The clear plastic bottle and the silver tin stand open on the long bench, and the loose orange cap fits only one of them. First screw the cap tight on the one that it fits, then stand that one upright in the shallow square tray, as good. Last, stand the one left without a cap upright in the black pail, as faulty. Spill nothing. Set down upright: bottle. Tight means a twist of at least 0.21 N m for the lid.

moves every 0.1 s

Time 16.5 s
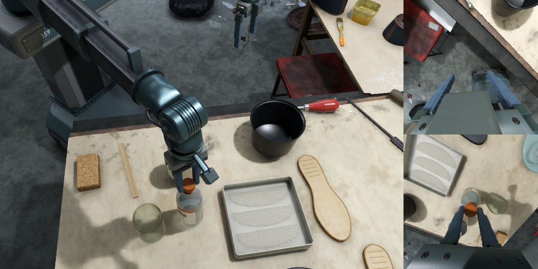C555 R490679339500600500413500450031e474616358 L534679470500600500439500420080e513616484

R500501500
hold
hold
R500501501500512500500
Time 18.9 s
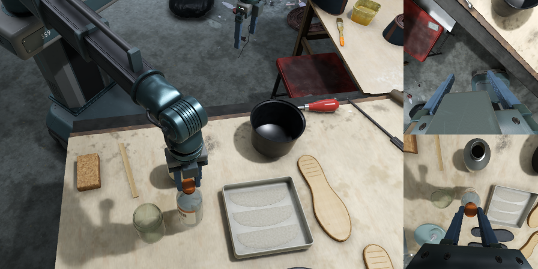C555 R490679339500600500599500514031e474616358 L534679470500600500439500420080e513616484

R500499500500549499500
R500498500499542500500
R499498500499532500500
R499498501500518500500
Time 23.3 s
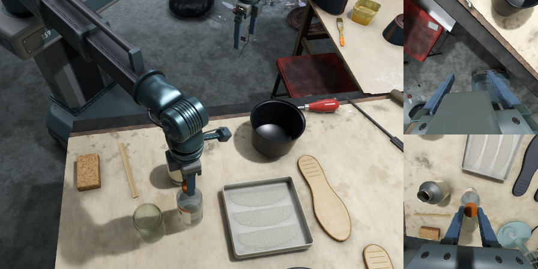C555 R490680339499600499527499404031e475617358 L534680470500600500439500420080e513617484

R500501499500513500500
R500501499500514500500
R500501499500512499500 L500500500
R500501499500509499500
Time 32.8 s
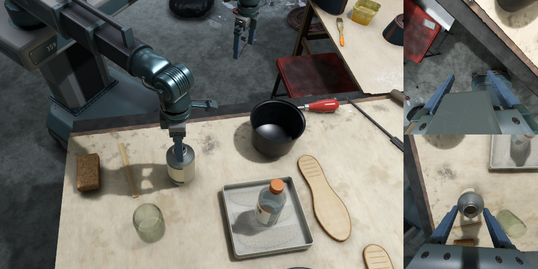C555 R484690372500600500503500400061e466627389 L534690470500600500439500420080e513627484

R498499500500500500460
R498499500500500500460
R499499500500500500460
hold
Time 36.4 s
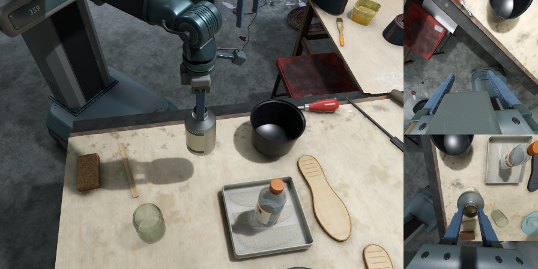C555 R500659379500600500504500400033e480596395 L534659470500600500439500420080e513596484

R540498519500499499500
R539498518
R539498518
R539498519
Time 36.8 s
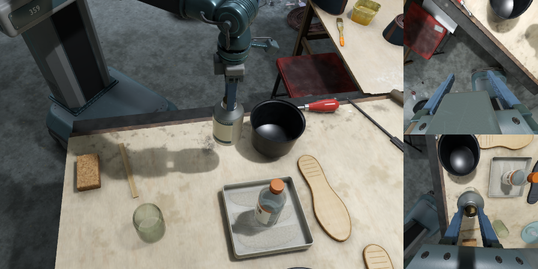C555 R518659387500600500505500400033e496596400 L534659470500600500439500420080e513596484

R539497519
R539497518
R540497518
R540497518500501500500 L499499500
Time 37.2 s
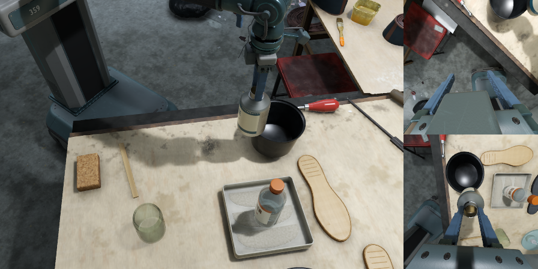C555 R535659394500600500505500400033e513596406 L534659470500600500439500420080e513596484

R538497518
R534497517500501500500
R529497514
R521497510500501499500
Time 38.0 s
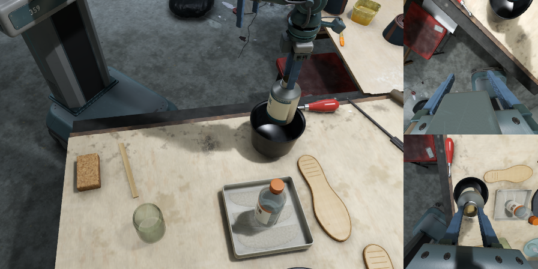C555 R555659403501600500503500400033e531596413 L534659470500600500439500420080e513596484

hold
hold
R499501500e502505499 L499503500e501505500
R499508500e502511499 L499510500e501511500
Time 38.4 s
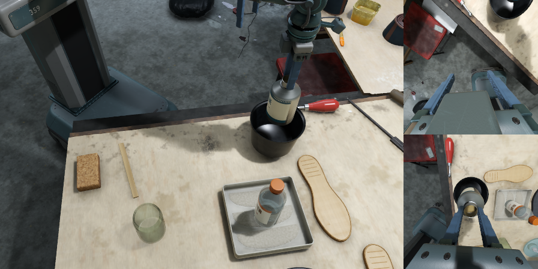C555 R555660403501600500503500400033e531597413 L534660470500600500439500420080e513597484

R500516500e502518499 L499517500e501518500
R500522500e502521499 L499523501e500521500
R499526500e502522499 L499528501e500522500
R498526501e501522499 L499527500e501522500
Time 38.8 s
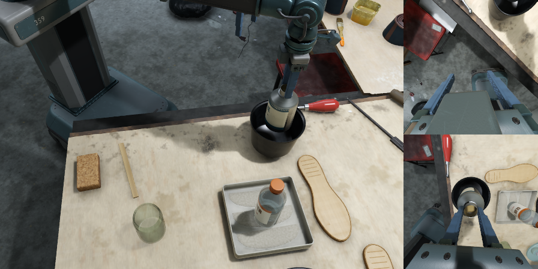C555 R555669403501600500503500400033e531606413 L534669470500600500439500420080e513606484

R499525500e501522499 L499527500e501522499
R499525500e502522499 L499526500e501522499
R499525500e502522499 L499527500e501522500
R499525501e502522500 L499527500e501522500
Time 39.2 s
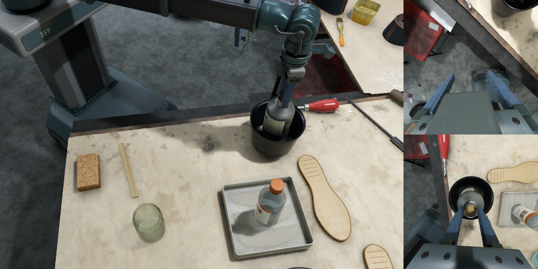C555 R555679403501600500503500400033e531616413 L534679470500600500439500420080e513616484

R499524501e502522500 L499525500e501522500
R499519500e502522499 L499521501e501522500
R499512500e502515499 L499513501e501515500
hold
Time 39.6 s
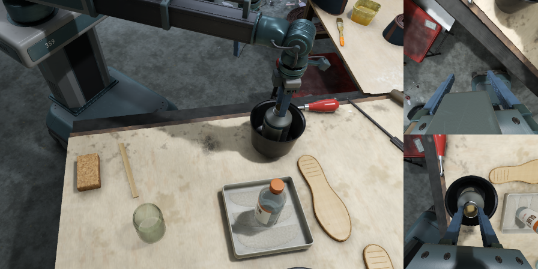C555 R555688403501600500503500400033e531625413 L534688470500600500439500420080e513625484

hold
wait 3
L499499500
R499498500 L499500500
R499500500e502503499 L499501500e501503499
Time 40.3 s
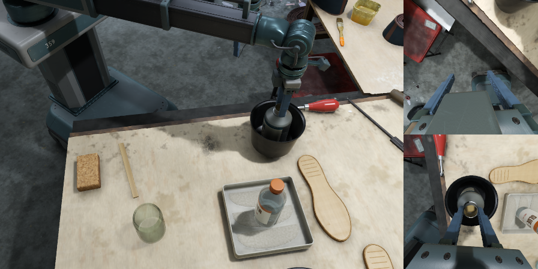C555 R555688403501600500503500400033e531625413 L534688470500600500439500420080e513625484

R499501500e502505499 L499503500e501505499
R500502500e502505499 L500503500e501505499
R499502500e502505499 L500504500e501505499
R499502500e502506499 L499504500e500506500
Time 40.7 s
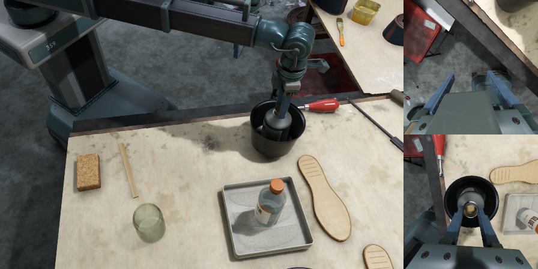C555 R555689403501600500503500400033e531626413 L534689470500600500439500420080e513626484

R499497500 L499498500
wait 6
R499498500 L499500500
hold
hold
hold
R499499500
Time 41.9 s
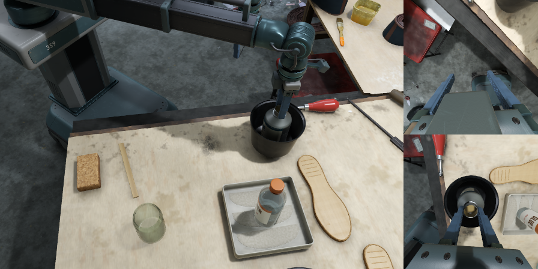C555 R555689403501600500503500400033e531626413 L534689470500600500439500420080e513626484

L499501500
hold
hold
R499497500 L500499500
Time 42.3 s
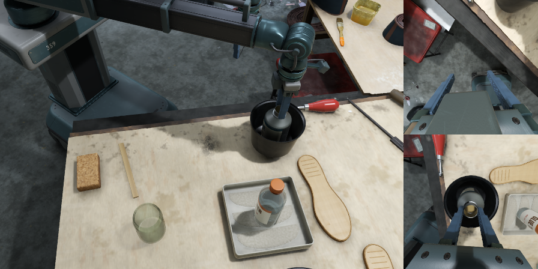C555 R555689403501600500503500400033e531627412 L534689470500600500439500420080e513627484

hold
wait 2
R499499500500500500534
hold
hold
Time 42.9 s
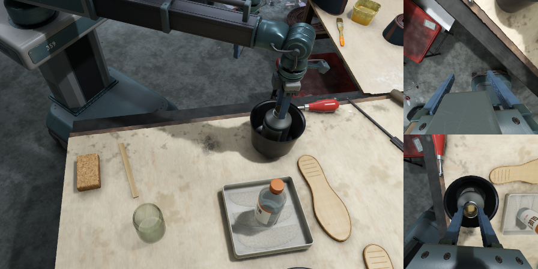C555 R555689402500600500503500400036e531627412 L535689470500600500439500420080e513627484

hold
L499498501
hold
hold
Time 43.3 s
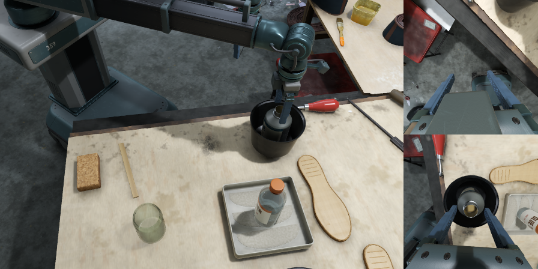C555 R555690402501600500503500400067e531627412 L535690470500600500439500420080e513627484

hold
R500497500 L499497500
R500491500e500493500 L499492500e500493500
R499483500e500485500 L499484500e500485500
R499476501e500480500 L499476500e500480500
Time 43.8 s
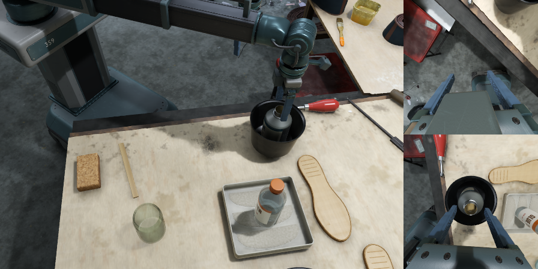C555 R555685402501600500503500400067e531624412 L535685470500600500439500420080e513624484

R499471501e500478500 L499471500e500478500
R499469500e500478500 L499469500e500478500
R499470500e500478500 L499470500e500478500
R499470500e500478500 L499470500e501478500
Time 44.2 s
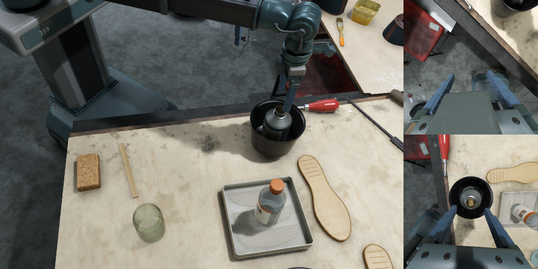C555 R555675403501600500503500400067e531613412 L534675470500600500439500420080e513613484

R499471500e500478500 L500472501e501478500
R499477500e500479500 L500477501e501479500
R499486500e500488500 L499486500e500488500
hold
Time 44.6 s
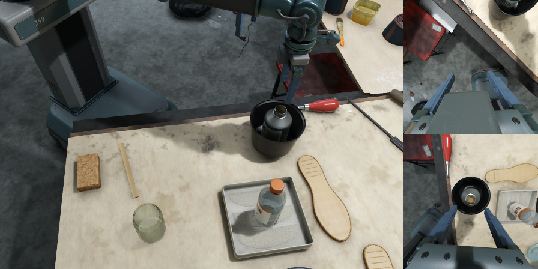C555 R555668403501600500503500400067e531605412 L534668470500600500439500420080e513605484

hold
hold
hold
hold
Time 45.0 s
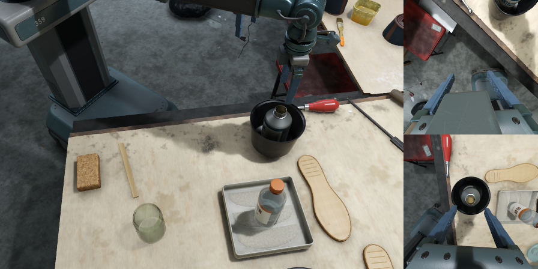C555 R555668402501600500503500400067e531605412 L534668470500600500439500420080e513605484

hold
hold
hold
hold
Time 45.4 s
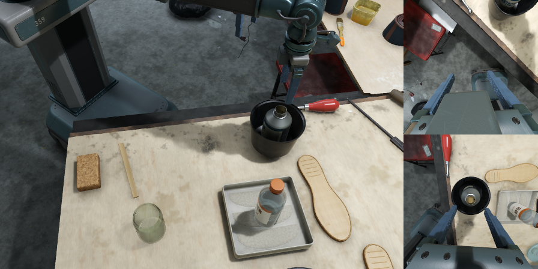C555 R555668402501600500503500400067e531605412 L534668470500600500439500420080e513605484

done
